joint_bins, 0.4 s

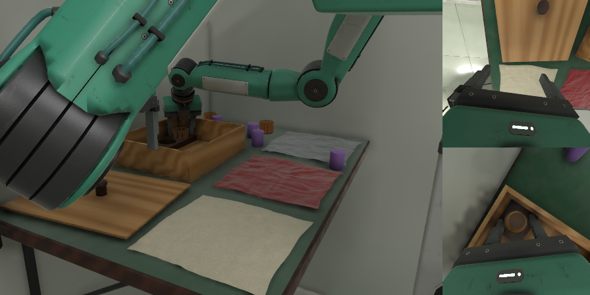R joints 23 5 -18 73 -10 -80 58, 674 -245 44, 32 -28 -90, -66 -75 0, 56. L joints 17 41 -42 123 43 -103 53, 407 217 151, 0 0 -100, 0 -100 0, 110. Torso joints 785. Base. Camera -95 666 371, 53 -79 -31, -83 -56 1

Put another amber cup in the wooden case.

128 128 128 132 128 124 127 131 128 128 128 128 128 128 128 255 128 128 128 128
